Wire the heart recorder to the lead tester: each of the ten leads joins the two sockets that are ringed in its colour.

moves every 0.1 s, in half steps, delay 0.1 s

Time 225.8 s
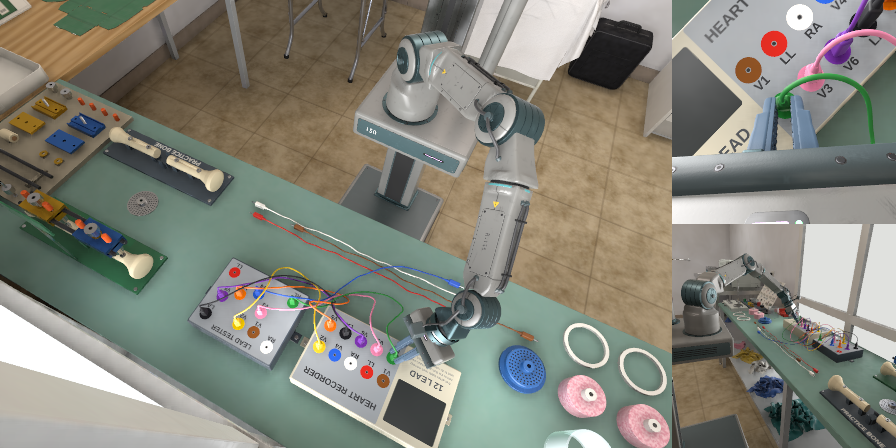C558 R542717301449583479463500593012e585625388

R498512500
R498500500
R498498500
hold
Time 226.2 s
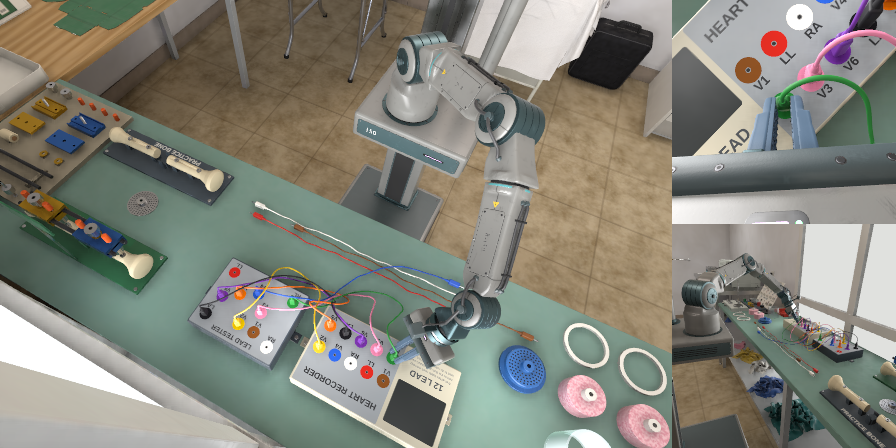C558 R542717301450584480463500593012e585625388

hold
hold
R498496500
hold
R498494500
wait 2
R500498500500500500500
hold
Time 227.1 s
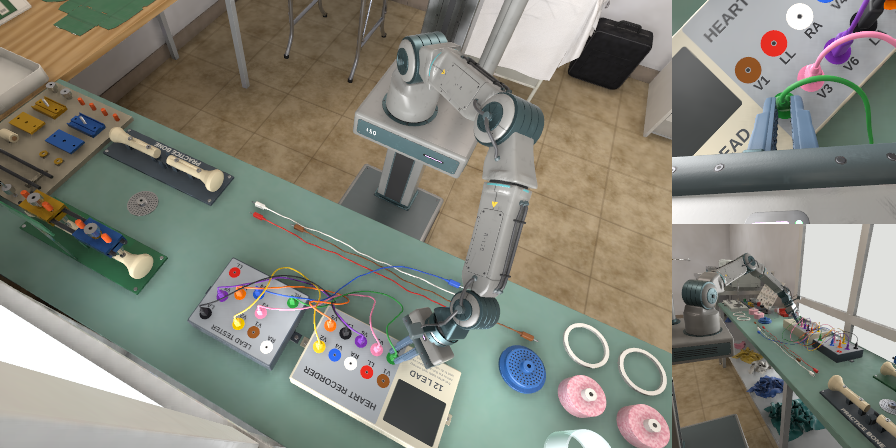C558 R542717301450584480463500593012e585624388

hold
hold
R500500500
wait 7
R500500500500500500510
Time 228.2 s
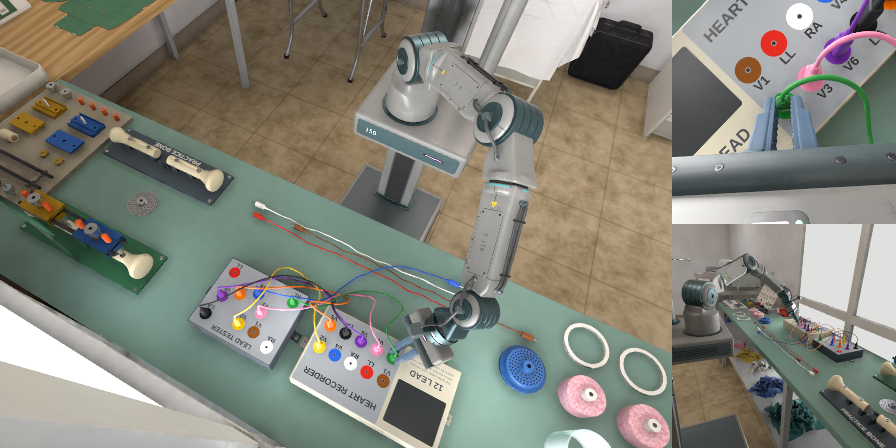C558 R542717301450584480463500593012e584624388

hold
hold
hold
R500496502
R510472506
